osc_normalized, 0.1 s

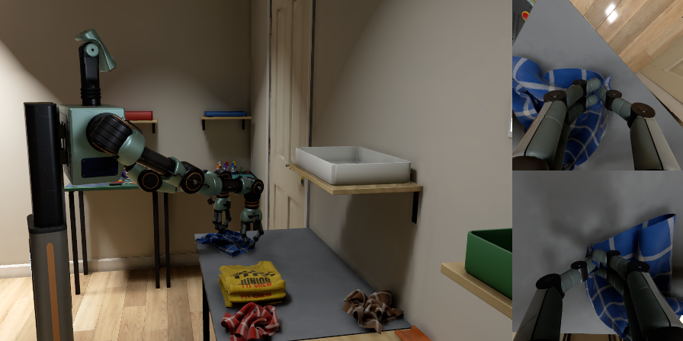R 632 -70 793, -1 2 -100, -99 16 2, 0, tips 0 -10 145, 12 1 145, -12 1 147. L 602 144 793, -1 -1 -100, 91 42 -1, 0, tips 0 8 146, 12 -4 146, -12 -5 147. Base. Camera -183 -1638 1413, 46 87 -18, 88 -47 1

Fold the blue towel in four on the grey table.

[-0.004, -0.004, 0.082, 0.006, 0.006, 0.001, 1.00, 0.000, 0.000, 0.000, 0.000, 0.000, 0.000, 0.000, 0.000, 0.000, 0.003, -0.011, 0.087, -0.005, -0.004, -0.018, 1.00, 0.000, 0.000, 0.000, 0.000, 0.000, 0.000, 0.000, 0.000, 0.000, 0.000, 0.000, 0.000]
